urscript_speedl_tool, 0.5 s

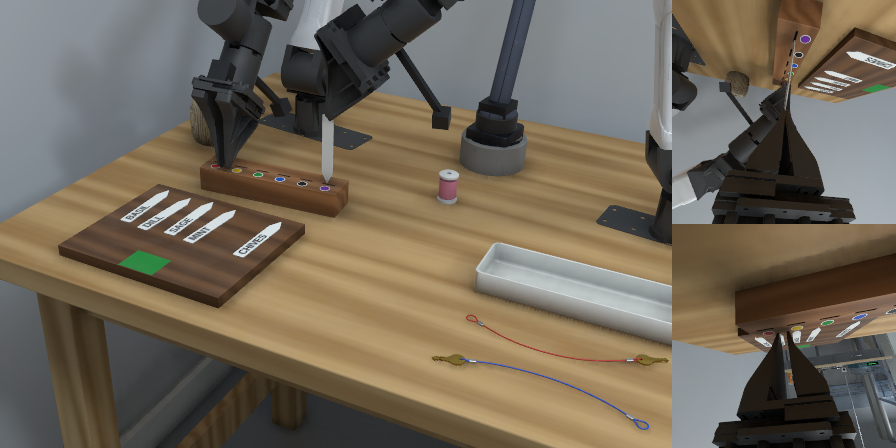R -146 507 1104, -26 77 -58, 92 0 -40, 9. L 5 414 1054, -69 66 29, -39 0 -92, 0. Camera 556, 1 48 88, 100 -2 0

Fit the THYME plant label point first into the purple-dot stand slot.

speedl(in_tool([0.000, 0.000, 0.000, 0.00, 0.00, 0.00]), a=5) # right
rq_move(224) # right
speedl(in_tool([0.014, -0.001, 0.008, 0.00, 0.00, 0.00]), a=5) # left
rq_move(255) # left
